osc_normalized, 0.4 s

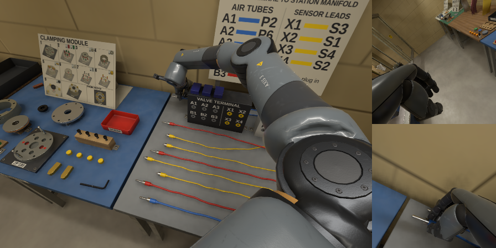R 703 -426 44, 8 3 -100, 49 -87 1, 7, tips 16 35 123, 24 57 125, 6 60 124, -14 43 56. L 248 524 509, 0 1 -100, -68 -73 -1, 22, tips 16 -28 124, 25 -66 124, 6 -66 124, -13 -40 66. Base. Head -35 48. Camera 115 -45 616, 55 -38 -74, -57 -82 0

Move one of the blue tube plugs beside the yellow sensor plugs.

[-0.003, 0.014, 0.108, 0.079, -0.102, 0.078, 1.00, 0.000, 0.000, 0.000, 0.000, 0.000, 0.000, 0.000, 0.000, 0.000, 0.000, 0.000, 0.000, 0.000, 0.000, 0.000, 0.000, 0.000, 0.000, 0.54, 0.000, 0.000, 0.000, 0.000, 0.000, 0.000, 0.000, 0.000, 0.000, 0.000, 0.000, 0.000, 0.000, 0.000, 0.000, 0.000, 0.000]
